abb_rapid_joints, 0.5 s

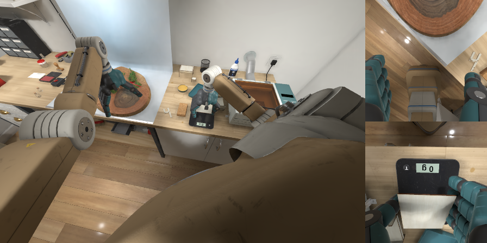R joints 7 41 100 42 -104 -36, 418 -449 92, -1 0 -100, 71 71 -1, 87, tips 0 -57 180, 43 55 184, 14 55 184, -14 55 184, -43 55 184. L joints 71 -10 36 7 -102 117, 648 -43 231, 0 0 -100, 0 -100 0, 156, tips 0 97 180, 43 -93 183, 14 -93 183, -14 -93 183, -43 -93 183. Torso joints 624. Camera 80 -46 711, 46 -32 -83, -57 -82 0
T_ROB_R: MoveAbsJ [6.7,41.4,100.2,42.4,-103.9,-36.3], vmax, fine, tool0;
T_ROB_R: g_MoveTo 86.8;
T_ROB_R: Set_thumb [0.0,-57.2,180.4];
T_ROB_R: Set_index [42.7,55.5,183.9];
T_ROB_R: Set_middle [14.2,55.5,183.9];
T_ROB_R: Set_ring [-14.2,55.5,183.9];
T_ROB_R: Set_little [-42.7,55.5,183.9];
T_ROB_L: MoveAbsJ [71.3,-9.8,36.4,7.2,-101.7,117.3], vmax, fine, tool0;
T_ROB_L: g_MoveTo 156.4;
T_ROB_L: Set_thumb [0.0,96.6,180.2];
T_ROB_L: Set_index [42.7,-93.4,183.4];
T_ROB_L: Set_middle [14.2,-93.4,183.4];
T_ROB_L: Set_ring [-14.2,-93.4,183.4];
T_ROB_L: Set_little [-42.7,-93.4,183.4];
Set_torso [623.9];

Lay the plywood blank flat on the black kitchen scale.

T_ROB_R: MoveAbsJ [7.7,39.2,95.6,39.8,-101.7,-41.6], vmax, fine, tool0;
T_ROB_R: g_MoveTo 72.3;
T_ROB_R: Set_thumb [0.0,-49.4,180.3];
T_ROB_R: Set_index [42.7,51.7,183.8];
T_ROB_R: Set_middle [14.2,51.6,183.8];
T_ROB_R: Set_ring [-14.2,51.6,183.8];
T_ROB_R: Set_little [-42.7,51.6,183.8];
T_ROB_L: MoveAbsJ [71.4,-9.8,36.2,7.2,-101.7,117.3], vmax, fine, tool0;
